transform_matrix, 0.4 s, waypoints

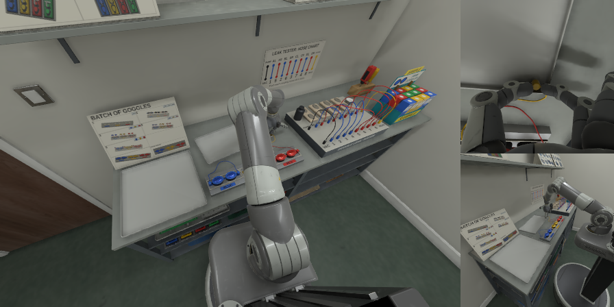R 687 -282 837, 5 -11 -99, 38 -92 12, 13, tips 0 -20 158, 30 125 157, 0 17 160, -30 125 156. Base. Camera 14 138 1591, 61 -15 -78, -24 -97 0
matrix: 0.923 0.381 0.047 0.687 0.384 -0.917 -0.110 -0.282 0.001 0.120 -0.993 0.837; gripper: 0.013; thumb: 0.000 -0.020 0.158; index: 0.030 0.125 0.157; middle: 0.000 0.017 0.160; ring: -0.030 0.125 0.156
base: 0.000 0.000 0.000

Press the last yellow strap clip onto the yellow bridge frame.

gripper: 0.007; thumb: 0.000 -0.021 0.158; middle: 0.000 0.010 0.160; ring: -0.030 0.126 0.156
